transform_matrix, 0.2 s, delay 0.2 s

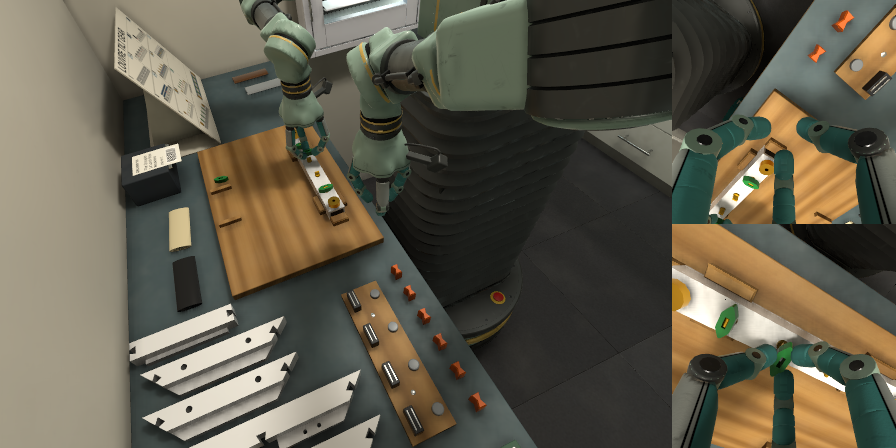R 394 -110 842, 0 -1 -100, 2 100 -1, 15, tips 0 -15 147, 13 7 146, -13 8 146. L 349 161 905, 0 0 -100, 39 92 0, 26, tips 0 21 147, 18 -11 147, -18 -11 146. Base. Camera 558 547 1368, -20 -61 -77, -91 40 -8
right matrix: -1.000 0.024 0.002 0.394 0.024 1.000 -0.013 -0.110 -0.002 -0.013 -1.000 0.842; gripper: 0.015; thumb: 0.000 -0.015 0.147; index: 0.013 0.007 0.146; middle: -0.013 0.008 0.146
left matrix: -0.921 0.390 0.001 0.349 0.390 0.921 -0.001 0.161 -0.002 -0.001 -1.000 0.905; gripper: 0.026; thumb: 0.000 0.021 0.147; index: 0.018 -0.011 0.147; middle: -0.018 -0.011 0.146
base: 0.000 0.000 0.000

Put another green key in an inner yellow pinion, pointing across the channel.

right matrix: -1.000 0.024 0.007 0.393 0.023 0.999 -0.032 -0.110 -0.008 -0.032 -0.999 0.828; gripper: 0.000; thumb: 0.000 -0.011 0.145; index: 0.011 0.004 0.144; middle: -0.011 0.004 0.144
left matrix: -0.921 0.390 0.001 0.349 0.390 0.921 -0.001 0.161 -0.001 -0.001 -1.000 0.905; middle: -0.018 -0.011 0.147
